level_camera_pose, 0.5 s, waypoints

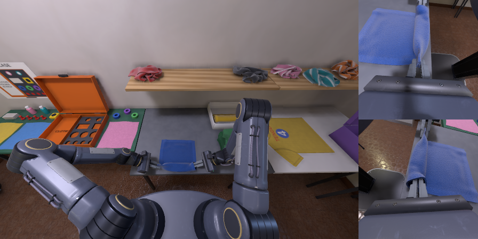R 98 744 286, -78 62 -1, -18 -21 96, 4. L -132 752 283, 76 65 0, 1 0 -100, 10. Base. Head 0 48. Camera 773, 0 74 67, 100 0 0
R524686322422562499482479596004 L467688321576565500501500400010 B500500500 E500500

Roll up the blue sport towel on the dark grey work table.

R529686322422562499482479596016 L467688321576566501501500400005 E501500
